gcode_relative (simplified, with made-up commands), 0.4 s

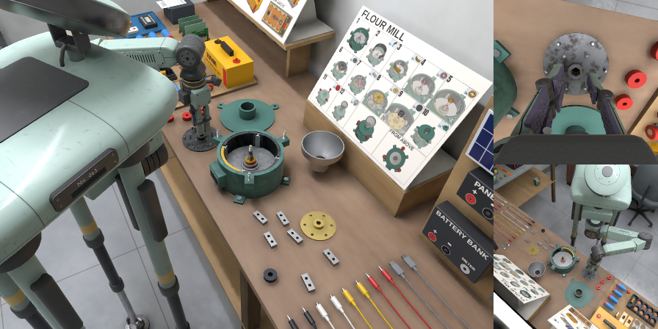R 497 30 862, 0 0 -100, 35 94 0, 33. Base. Camera -224 -598 1651, 59 38 -71, 53 -85 0

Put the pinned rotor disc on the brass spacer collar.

G91 G1 X0.5 Y-0.9 Z-25.7 A0.0 B0.0 C1.0 S33.3
